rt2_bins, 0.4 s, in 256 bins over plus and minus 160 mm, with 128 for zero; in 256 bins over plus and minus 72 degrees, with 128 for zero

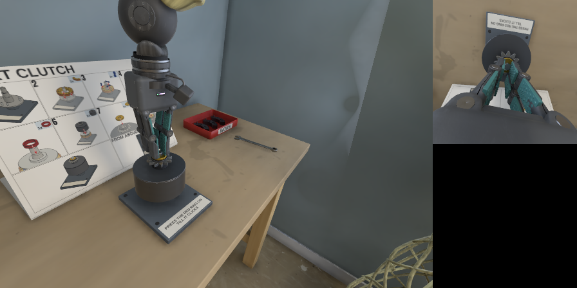R 842 -305 148, 0 1 -100, 83 56 1, 12. Camera 804 76 375, -20 -84 -50, -98 18 10

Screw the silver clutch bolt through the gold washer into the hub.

0 121 127 129 128 128 57 234
